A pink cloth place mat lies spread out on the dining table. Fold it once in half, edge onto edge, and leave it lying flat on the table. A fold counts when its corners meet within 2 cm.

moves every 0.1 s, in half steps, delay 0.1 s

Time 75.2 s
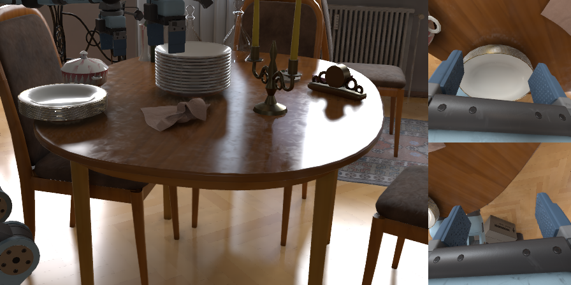C521 R474566581500600500553500415094e422493500 L424591688500600500553500415094e345555749

hold
R492502510500502500500
R482506527500504500500
R467510548500506500500
R455516566500510500500
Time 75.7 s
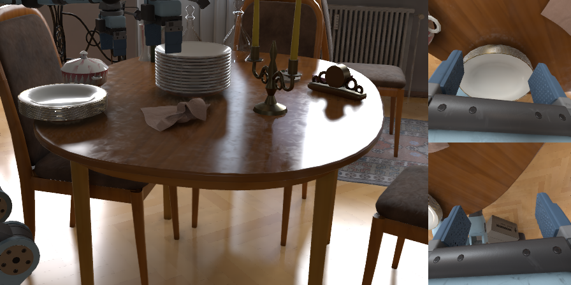C521 R471567585500600500552500414094e423492502 L424591688500600500553500416094e345555749

R448518578500510500500
R444518583500512500500
R441520585500512500500
R441520585500512500500e527492569
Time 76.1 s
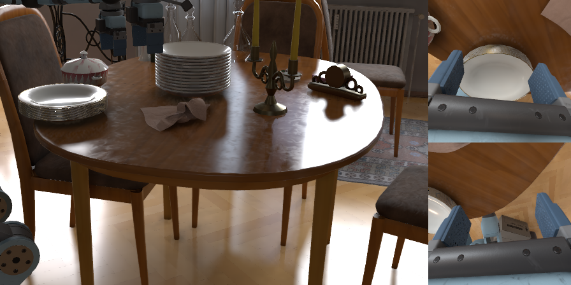C521 R459571603500600499544499410094e427485515 L424591688500600500553500416094e345555749

R441520585501512502500e532510563
R443522584503512501500e534518562
R441520585502512499500e530516571
R442518587500512500500e530518574
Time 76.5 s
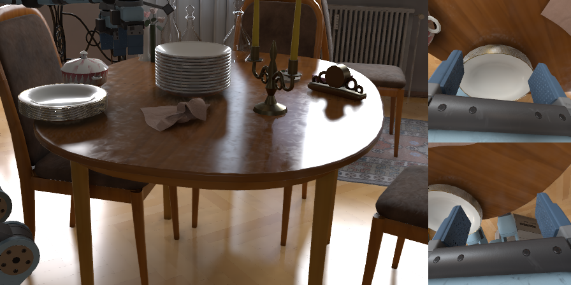C521 R446576622500600500535499406094e433485531 L424591688500600500554500416094e345555749

R444518583501512502500e522512579
R450518577503512501500e518512574
R459514561502508499500e520526556
R471510543500506500500e522538533
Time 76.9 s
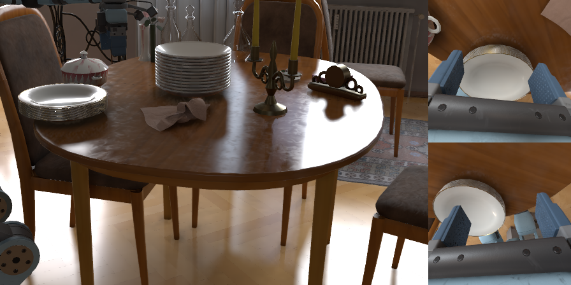C521 R434579639500600500527500404094e438488548 L424591688500600500553500416094e345555749

R485506524501504502500e518534512
R494502509
hold
hold
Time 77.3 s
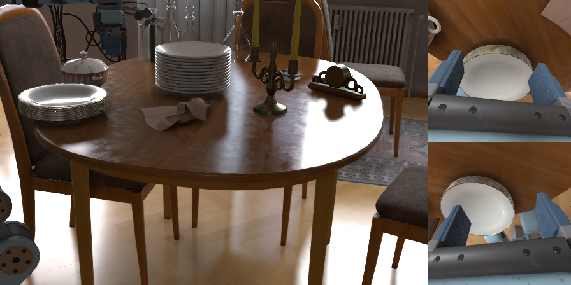C521 R431581644500600500525500403094e442494553 L424591688500600500554500416094e345555749

R503502501500500500493
R515512504500496500500
R529524507500494500480e512526507
R545538511500492500500e519542507
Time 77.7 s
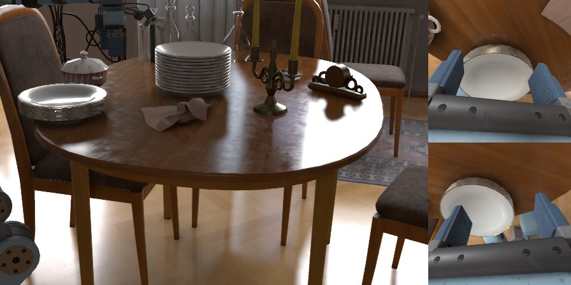C521 R433582645500600500526500404079e442494554 L424591688500600500553500416094e345555749

R559550513499488498484e521550513
R557548513499488498500e518548512
R532526508500492500500
R510506501
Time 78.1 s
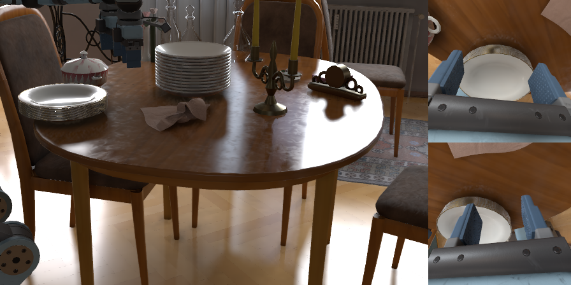C521 R444592647500600499534499406058e446504556 L424591688500600500553500416094e345555749

hold
hold
hold
R500500500500496500460
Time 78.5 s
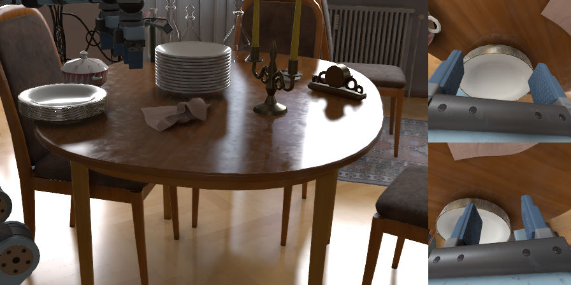C521 R445592647500600499535499406058e446505556 L424591688500600500553500416094e345555749

R499498498499478498460
R499498498498476497460
R500500500497490499470
R500502500498498501500
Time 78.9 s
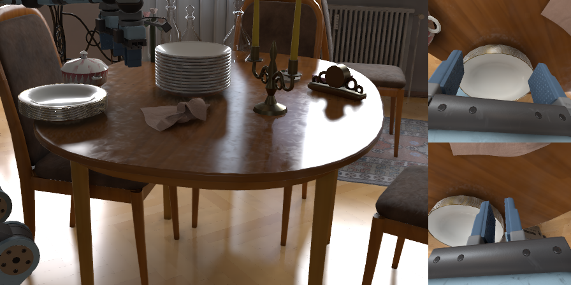C521 R445592647502600498546498411018e446505556 L424591688500600500554500416094e345555749

hold
hold
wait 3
R503498498502500499500
R508498494503500498500
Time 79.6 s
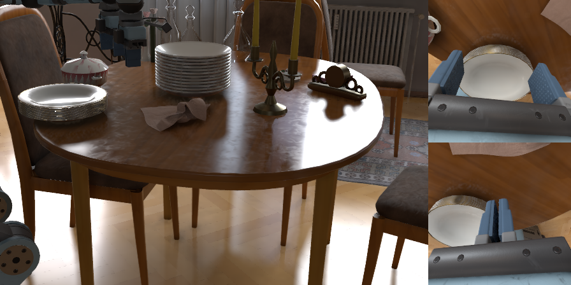C521 R445592647501600498546498411004e446505556 L424591688500600500553500416094e345555749

R514498488505500497500
R521496484505498497500e496490476
R524494479507498496500e494484473
R528492477510498493500e491482465
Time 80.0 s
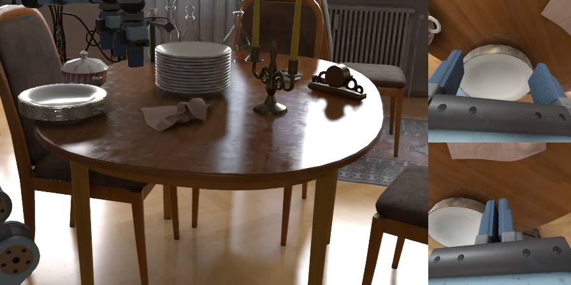C521 R448591645503600501546500411004e446504553 L424591688500600500554500416094e345555749

R532492472512498492500e491486458
R536490467512498492500e489488452
R538488463513496491500e486486447
R539488457516496492500e483486439
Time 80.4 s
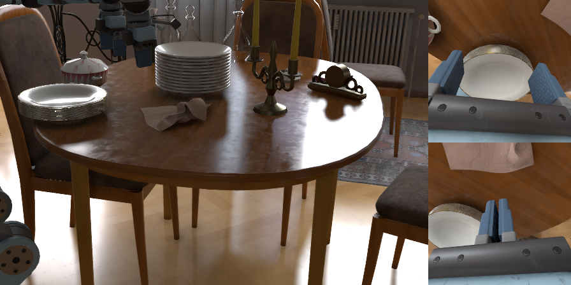C521 R455590638509599510548505412004e444501543 L424591688500600500553500416094e345555749

R538486453518494491500e480486434
R539486450518494488500e477490429
R536486450520494487500e475494426
R532486447523492487500e470498422
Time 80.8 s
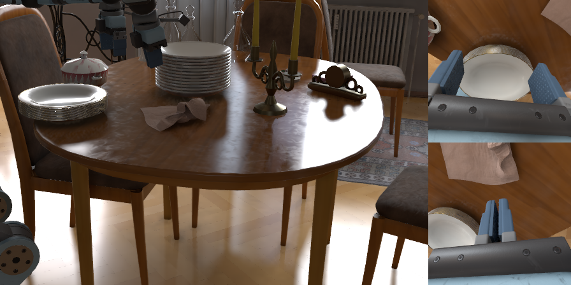C521 R464586628516596524552512416004e439498529 L424591688500600500553500416094e345555749

R527484446524490486500e465502415
R519486446526490485500e463510416
R514486450528490484500e461516416
R507486452531488482500e457526413
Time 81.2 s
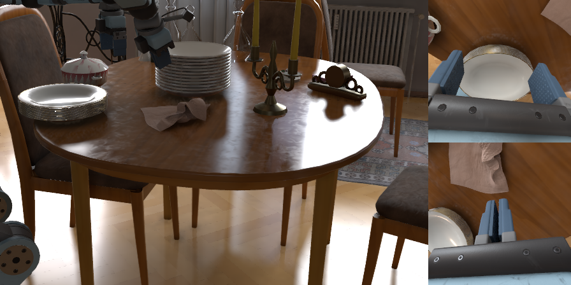C521 R470583616523587543560522423004e432499510 L424591688500600500553500416094e345555749

R497488456533488481500e455534415
R488488464534486479500e456544419
R479486473536484478500e455554425
R471484481541484478500e453566426
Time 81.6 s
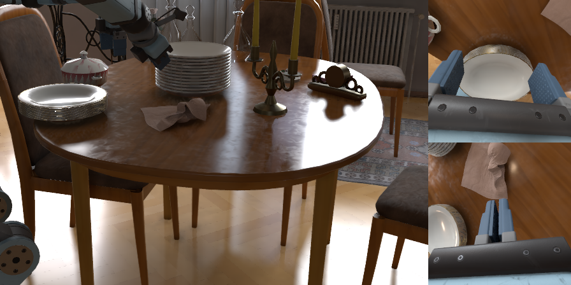C521 R469580607529569566571530436004e422507491 L424591688500600500553500416094e345555749

R458480492543484478500e455574432
R448476501547484476500e457582442
R445472508548486475500e461590452
R463482506538494482500e468592466
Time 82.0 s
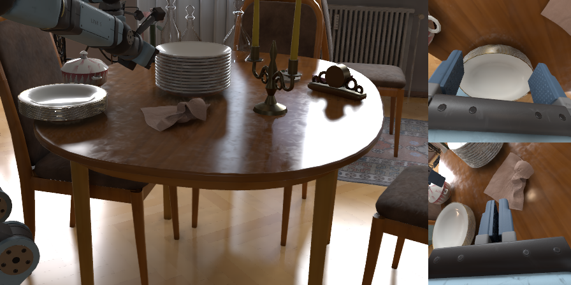C521 R460576604529538588584534457004e412524476 L424591688500600500553500416094e345555749

R500510493517504496500e477580479
R534536482498512508500e486568490 Le500498500
R545548482488514515500e492564498
R543552488486514519500e498566504
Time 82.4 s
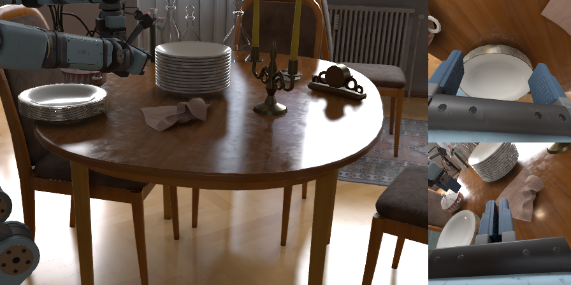C521 R459577603533522592585536461004e406543471 L424591688500600500553500416094e345554750

R537554494487512521500e503566512
R532554505487510521500e508566516
R526554514487508521500e515566526
R520552523486504522500e519564533
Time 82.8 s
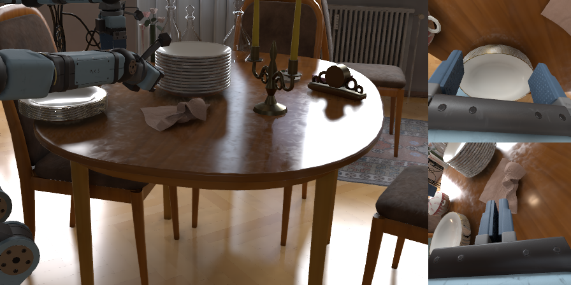C521 R467589602536536586575544450004e407557473 L424591688500600500554500416094e345554750

R514548532486502522500e525556538
R509544539484500520500e532550544
R504540545483496518500e535544549
R501536552485494517500e538536554
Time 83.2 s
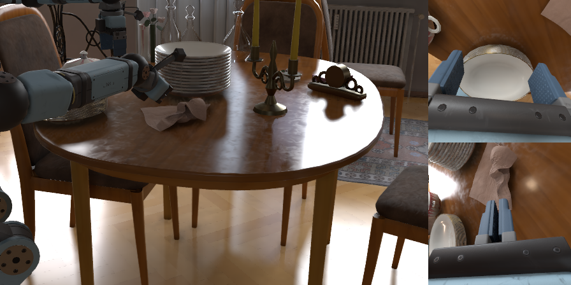C521 R471600609531551580566549443004e413571482 L424591688500600500553500416094e345554750

R496530555484494516500e540532560
R493524558480492513500e542528563
R491520559479492512500e544518567
R489514560479490512500e545510568
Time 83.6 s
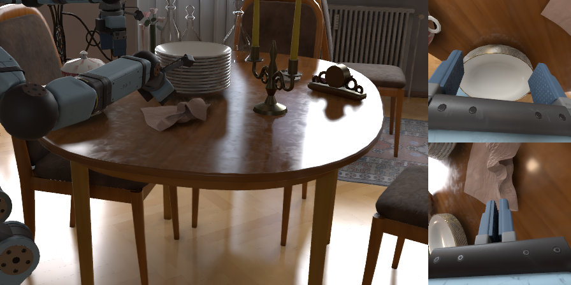C521 R470607621520565574563549440004e422578495 L424591688500600500553500416094e345554750

R488508558479490509500e545502568
R489504553478490507500e543496568
R488502544475492509500e540488564
R489502534473496511500e539478558
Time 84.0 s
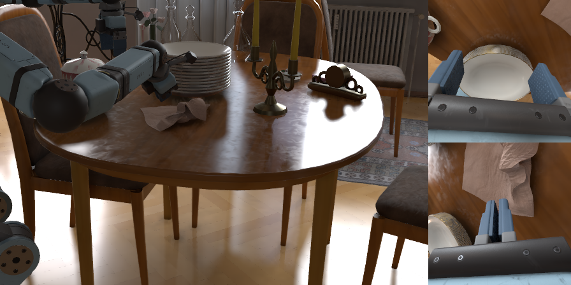C521 R468609634509577563565543437004e432579510 L424591688500600500553500416094e345554750

R490502528473500511500e535472553
R491498523475500509500e532472551
R492494517474500508500e529468548
R494490513474500508500e528464546
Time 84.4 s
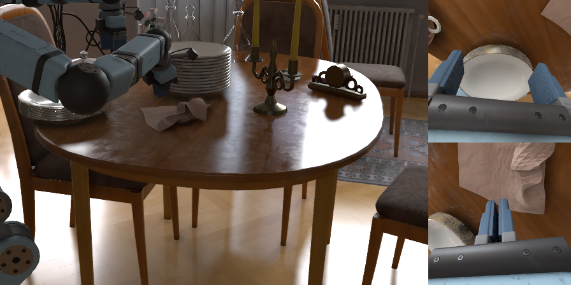C521 R465610641502589546563535430004e440574523 L424591688500600500553500416094e345554750

R498488511476502504500e524464544
R500486507475502502500e521464539
R501484504477502501500e520462537
R502484503478502500500e517464532
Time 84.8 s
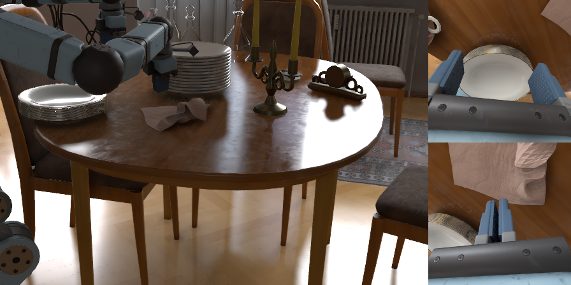C521 R465607643499596528561523424004e445566532 L424591688500600500553500416094e345554750

R502484503481502501500e514468532
R503482501481504501500e512468528
R504482499482504498500e511470527
R504484499483502497500e508474523
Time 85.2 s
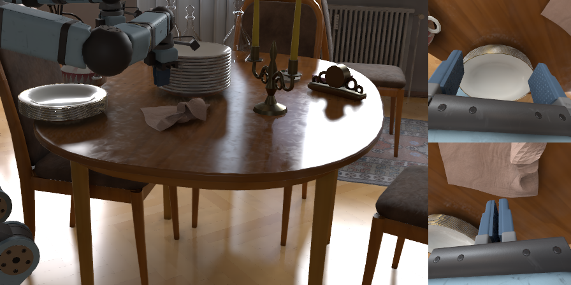C521 R465603644499599513559511420004e448558539 L424591688500600500554500416094e345554750

R504486499487502499500e507474517
R503486498489504498500e506476516
R503488498491502497500e504480514
R503490498492502498500
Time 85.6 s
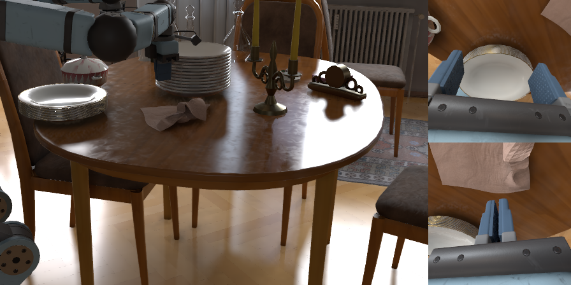C521 R466600644501600502557501418004e450552544 L424591688500600500554500416094e345554750

R503492498
R502496499497500499500
R500498500
hold
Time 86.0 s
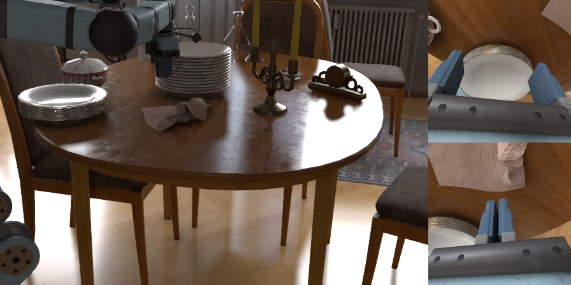C521 R467598643502600497557497418004e450550545 L424591688500600500553500416094e345554750

hold
R507512507
R515528519
R523546528
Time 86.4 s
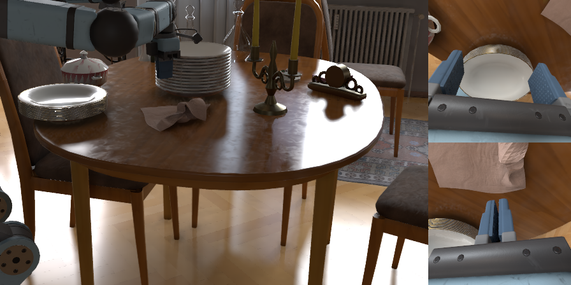C521 R468600644502600497557497418004e451551546 L424591688500600500554500416094e345554750

R529558533
R533566538e499522549
R532568541
R527562533
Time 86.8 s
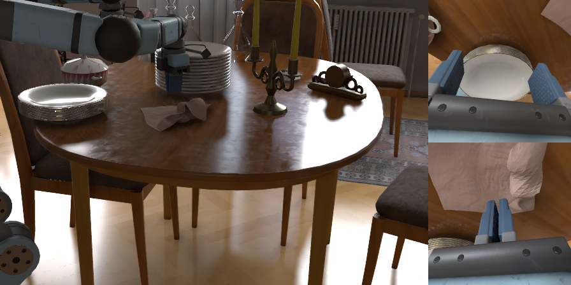C521 R474613652502600497557497418004e450555555 L424591688500600500553500416094e345554750

R518554519
R508550509
R503548505
R501542502
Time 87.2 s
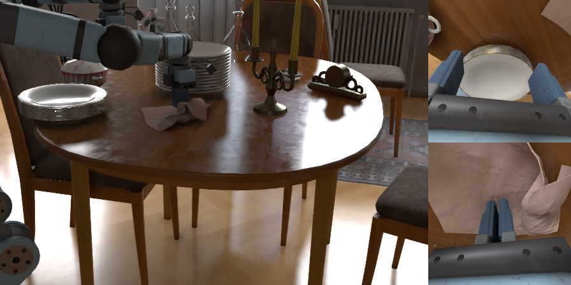C521 R478625656502600497557497418004e449561563 L424591688500600500553500416094e345554750

R500532500
R500516500500502500500
hold
R500500500
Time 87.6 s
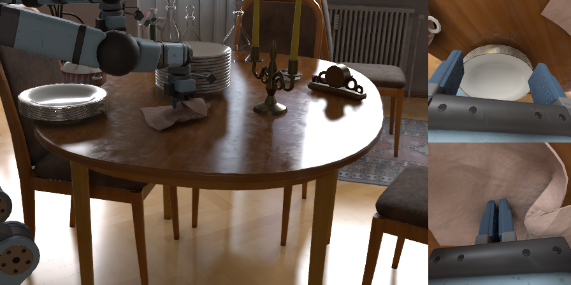C521 R478631656502600497556497417004e448565564 L424591688500600500553500416094e345554750

hold
hold
hold
hold
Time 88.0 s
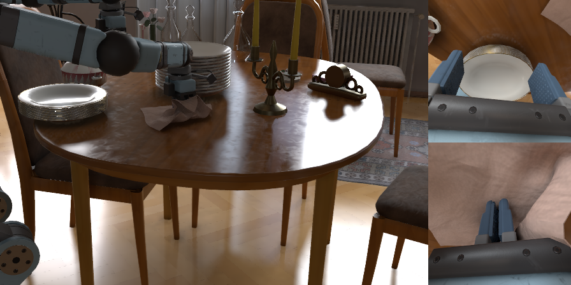C521 R478631656502600497556497417004e448565564 L424591688500600500553500416094e345554750

hold
R500502500500498500500
R500506500
R500508500
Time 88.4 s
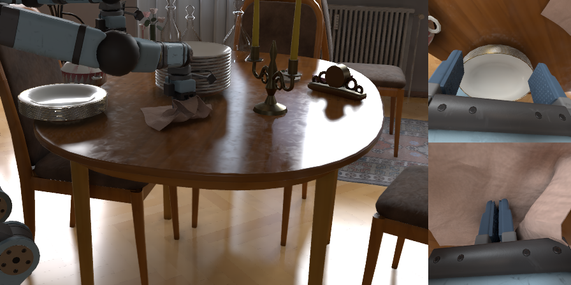C521 R478632656502600497557497418004e448565564 L424591688500600500553500416094e345554750

R500508500
R500508500
hold
hold
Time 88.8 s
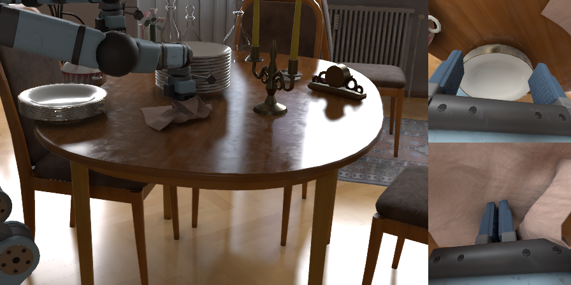C521 R478632656502600497557497418004e448566564 L423591688500600500553500416094e345554750

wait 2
R502508499499500498518
R506508494
R510508486500500500536
R512508482
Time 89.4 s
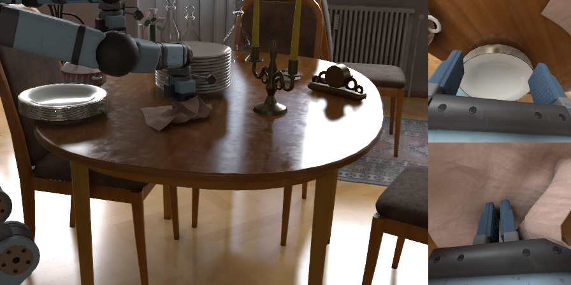C521 R479632656503600497557496418018e448566564 L423591688500600500553500416094e345554750

R511508483500500500529
R511508483
R511508483499500498518
R513508479
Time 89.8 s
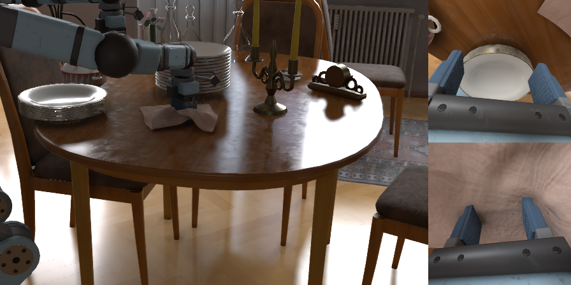C521 R481632652502600498557497418068e448566561 L423591688500600500554500416094e345554750

R512508482498500501518
R514508481497500499500
R512508482
R509508484
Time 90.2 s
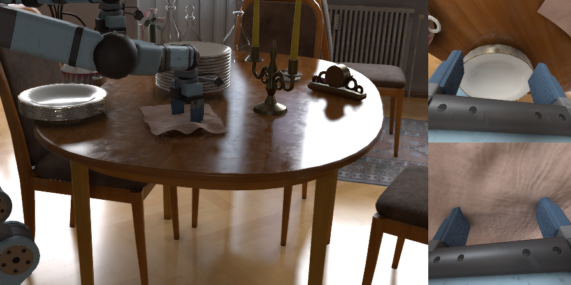C521 R483632649502600498557497418094e448565558 L423591688500600500553500416094e345554750

hold
hold
hold
R503488498
R508478497497502499470
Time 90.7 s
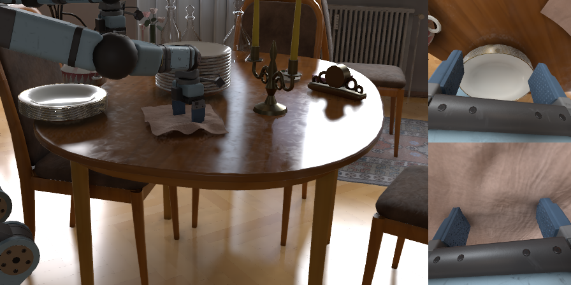C521 R484632647502600498557497418094e448565557 L423591688500600500553500416094e345554750

R524480496499512498500
R540488492499524498460
R550496493500532500460
R555500492500532500460
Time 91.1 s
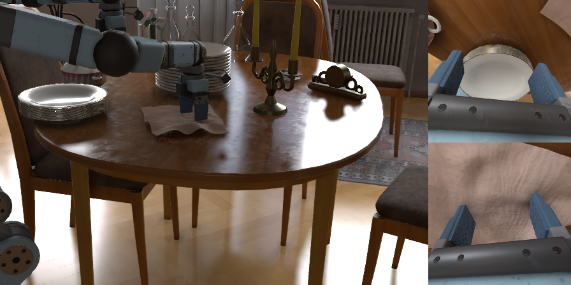C521 R489628646502600497549496413069e449564557 L424591688500600500554500416094e345554750

R551504490500530500460
R543506493500526500477
R527516497500516500500
R511522498
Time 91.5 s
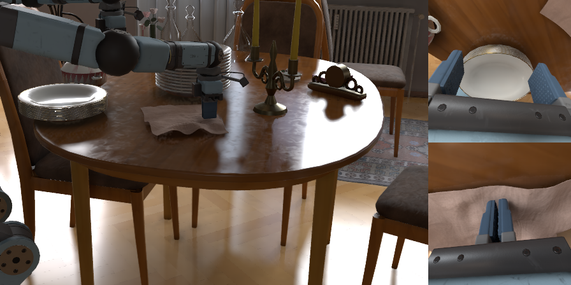C521 R500629645501600497527497404003e448565562 L424591688500600500554500416094e345554750

R502516499
hold
hold
hold
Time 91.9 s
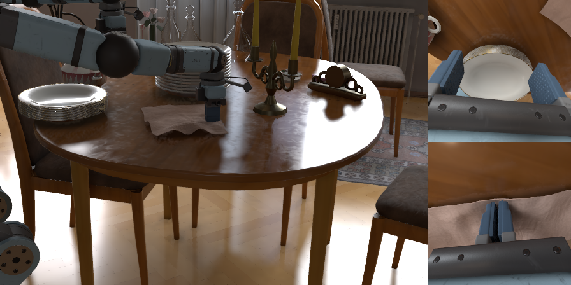C521 R502632644501600497525496403003e448566563 L424591688500600500553500416094e345554750

R500502500
R500504500
R500506500
R500506500
R499508498500500500519
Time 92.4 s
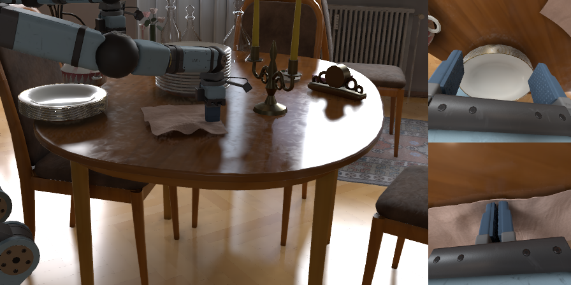C521 R502632644501600497525497403003e448566563 L424591688500600500553500416094e345554750

R502508492
R503508483500500500529
R504508481
R504508481498500501518
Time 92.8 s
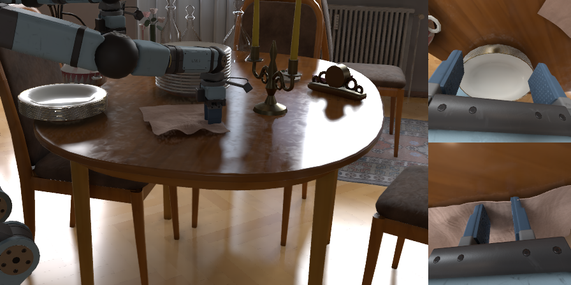C521 R502632643501600497525497403040e448566562 L423591688500600500553500416094e345554750

R506508477
R506510479497500499518
R506508477497500499500
R504510478498500501518
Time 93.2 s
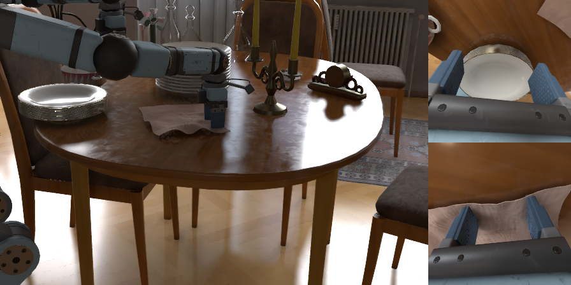C521 R503632638501600497525497403076e448566558 L423591688500600500553500416094e345554750

R506508477
R504510481
R504508485497500499500
hold
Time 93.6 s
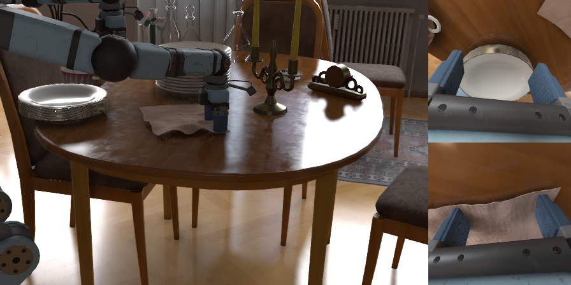C521 R504632635501600498525498403094e448566555 L423591688500600500553500416094e345554750

R501508494
hold
R500500500500500500500
R501490497497500499500
R497480495494500499472
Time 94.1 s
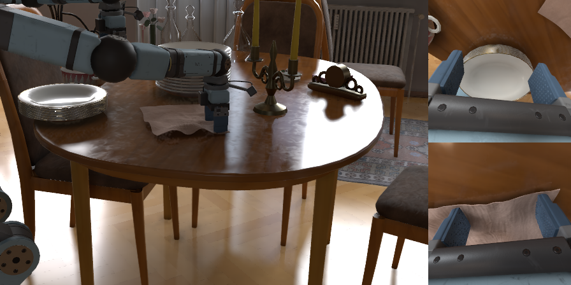C521 R504632634501600499525499403094e448566554 L424591688500600500553500416094e345554750

R478480496
R461488495500502500460
R450496493500504500464
R445500493500504500461
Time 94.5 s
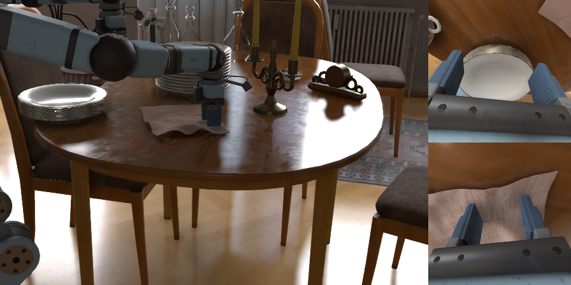C521 R500628633501600497524497403046e448565550 L424591688500600500553500416094e345554750

R448504494
R458508494500502500500
R476518497e499502491
R493524500
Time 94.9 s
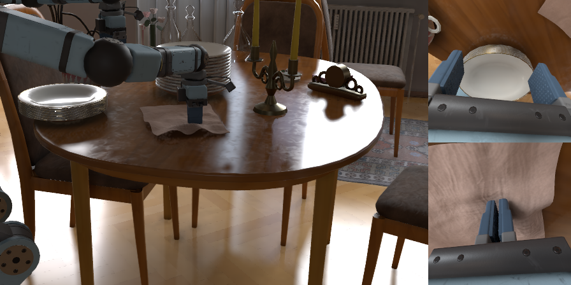C521 R488629632502600497522496402004e447566543 L424591688500600500553500416094e345554750

R498516501
hold
hold
hold
